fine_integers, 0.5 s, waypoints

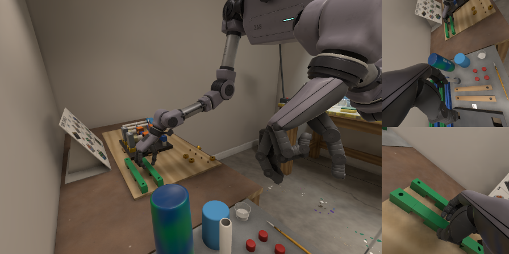R 520 -268 51, 0 1 -100, 100 0 0, 26, tips 15 26 124, 22 66 126, 5 67 125, -11 40 66, -27 38 59. L 450 343 298, 4 38 -93, -52 80 30, 65, tips 15 -7 125, 24 -86 125, 5 -87 125, -11 -40 66, -27 -37 60. Base. Camera 727 463 466, -49 -81 -32, -85 53 -5
52034,-26823,5057,-22166,-22203,-46,2582,1509,2590,12446,2216,6612,12568,500,6733,12541,-1128,3977,6597,-2709,3781,5937,44960,34262,29787,-7852,28425,5378,6473,1515,-715,12459,2410,-8648,12533,500,-8726,12509,-1132,-4029,6600,-2701,-3747,5955,0,0,0

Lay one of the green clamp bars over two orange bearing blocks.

52034,-26823,3857,-22183,-22208,-56,399,1775,5312,11606,2090,5340,12192,500,5380,12056,-1128,3977,6297,-2709,3781,5637,44992,34264,29750,-7890,28411,5497,6479,1526,-715,12449,2446,-8632,12559,500,-8785,12517,-1127,-4026,6531,-2707,-3721,5976,13,-47,-1
